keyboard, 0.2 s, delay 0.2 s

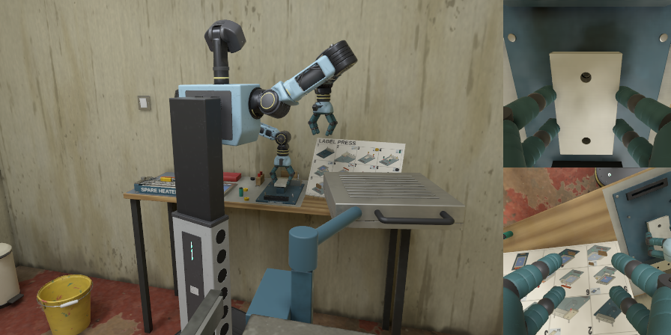R 310 235 1551, 0 100 0, -81 0 58, 45, tips 19 -31 131, 19 30 131, -19 30 131, -19 -30 131. L 145 505 1705, -2 100 -1, 96 1 -28, 51, tips 19 32 130, 19 -35 131, -19 -34 131, -19 33 131. Base. Camera 1426, 0 25 97, 100 2 0

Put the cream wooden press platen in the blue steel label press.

L> a1 f3 x15
